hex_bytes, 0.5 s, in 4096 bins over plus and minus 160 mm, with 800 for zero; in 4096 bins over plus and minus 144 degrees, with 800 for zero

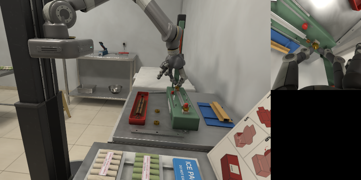R 247 256 926, 25 95 19, -54 -2 84, 10, tips 0 -19 174, 30 125 157, 0 15 176, -30 123 158. Base. Camera 366, 1 32 95, 100 -3 0

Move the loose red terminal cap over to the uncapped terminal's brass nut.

7F38037E27F9802800DC28007AE82380080080080085682A800800800800800800
